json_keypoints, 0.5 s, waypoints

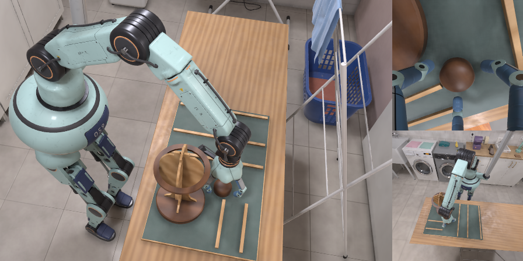R 568 -72 900, 0 0 -100, 71 70 0, 79, tips 0 -48 147, 41 24 146, -41 24 146. Base. Camera 658 -655 1977, -18 56 -81, 93 37 5
{"arm": {"points": [568.3, -72.0, 1019.8, 533.2, -106.4, 899.8, 603.2, -37.1, 899.9], "thumb": [0.0, -47.7, 146.7], "index": [40.6, 23.6, 146.3], "middle": [-40.6, 23.8, 146.3]}, "base": [0.0, 0.0, 0.000]}

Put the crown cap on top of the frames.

{"arm": {"points": [568.1, -72.0, 1008.4, 532.9, -106.5, 888.3, 603.2, -36.9, 888.4], "thumb": [0.0, -47.1, 146.4], "index": [41.0, 23.8, 146.3], "middle": [-40.8, 24.0, 146.4]}}
